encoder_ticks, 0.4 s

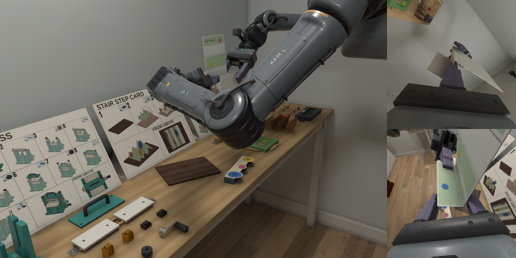R joints 62 46 -70 105 -49 13 -127, 481 -25 1153, 3 82 -57, 100 0 5, 63. L joints 27 37 -29 91 -60 36 -31, 479 72 1159, 0 -100 0, 52 0 86, 0. Torso joints 657. Base. Camera -124 979 1396, 57 -74 -35, -80 -60 -3
2759,2568,1253,3245,1494,2195,603,63,2350,2471,1715,3089,1368,2461,1698,0,657,0,0,2048

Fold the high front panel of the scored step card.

2759,2568,1253,3246,1495,2195,603,63,2344,2455,1740,3082,1338,2447,1857,0,657,0,0,2048
